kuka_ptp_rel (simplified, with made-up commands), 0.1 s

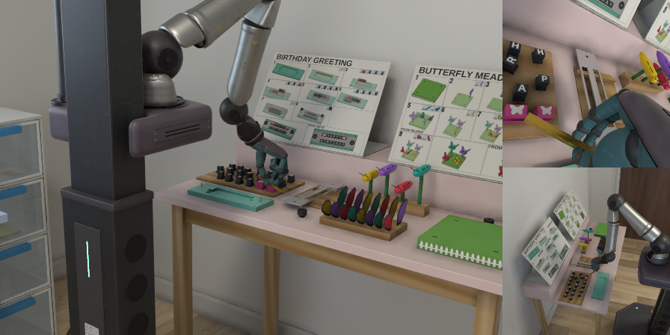R joints 19 60 19 124 39 -49 -19, 448 -49 58, 0 -1 -100, 83 -56 1, 5, tips 16 35 124, 25 54 126, 6 56 125, -10 43 56, -22 42 51. Torso joints 771. Base. Camera -1005 -1055 589, 77 57 -27, 60 -80 2

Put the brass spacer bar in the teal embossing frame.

PTP_REL {A1 -0.29, A2 0.44, A3 0.08, A4 1.36, A5 -3.42, A6 -0.82, A7 -0.06}
GRIP(0.0)
